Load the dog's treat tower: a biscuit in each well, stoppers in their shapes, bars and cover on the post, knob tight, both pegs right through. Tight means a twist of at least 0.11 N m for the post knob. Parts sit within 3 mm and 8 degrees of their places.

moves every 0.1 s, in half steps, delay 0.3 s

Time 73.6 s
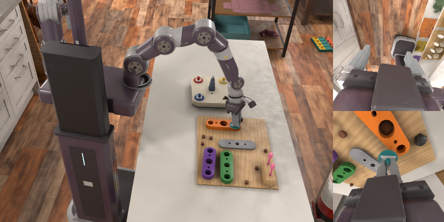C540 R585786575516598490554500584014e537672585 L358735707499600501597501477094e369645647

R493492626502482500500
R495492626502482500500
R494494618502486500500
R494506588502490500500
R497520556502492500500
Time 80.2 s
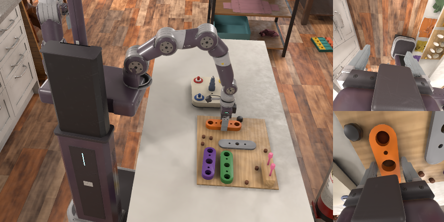C540 R572799580501600500490500400066e540680582 L358735707499600501597501477094e369645647

hold
hold
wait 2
R497470504500504500500
R496444516500514500500
R491436549500532500500
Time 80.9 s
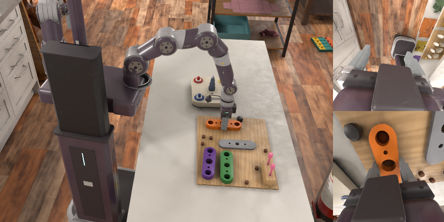C540 R572799580501600499490500400054e540680582 L358735707499600501597501477094e369645647

R487438581500550500500
R486444591502558500500
R486448591502560500500
R487452585502560502500
R487452583502562502500
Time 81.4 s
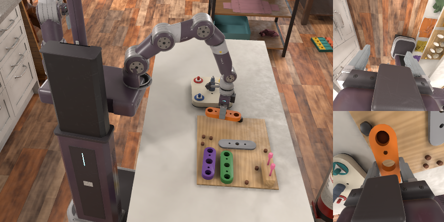C540 R571786590501600499468499405054e535670589 L358735707499600501597501477094e369645647

R487454581502562500500
R489454581502560500500
R487452581502560500500
R487452585502562500500
R487458585502560500500
